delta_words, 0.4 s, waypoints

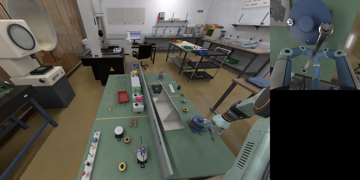R 551 639 353, -18 98 8, 93 20 -32, 8, tips 0 -15 133, 6 8 133, -5 8 134. Base. Camera 725, 0 62 79, 100 0 0

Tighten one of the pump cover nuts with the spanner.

R left 7 down 1 away 3 cw 1 close 8t500506495i492491492m510489491 B500500501
